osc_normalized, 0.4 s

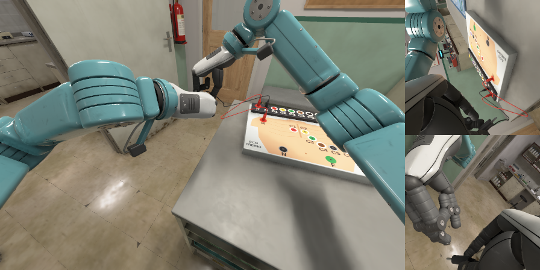R 567 -8 190, -1 5 -100, 4 100 5, 1, tips 15 35 124, 17 57 125, 7 45 63. L 517 9 196, 87 0 -50, 0 100 0, 9, tips 15 -30 124, 15 -64 125, 6 -44 74. Base. Head 0 43. Camera 203 0 388, 73 0 -68, 0 -100 0

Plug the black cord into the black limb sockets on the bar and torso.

[-0.084, -0.358, -0.071, -0.056, -0.180, -0.092, 1.00, 0.000, 0.000, 0.000, 0.000, 0.000, 0.000, 0.000, 0.000, 0.000, -0.013, 0.142, -0.001, 0.010, 0.010, -0.057, 0.82, 0.000, 0.000, 0.000, 0.000, 0.000, 0.000, 0.000, 0.000, 0.000, 0.000, 0.000, 0.000, 0.000, 0.000]
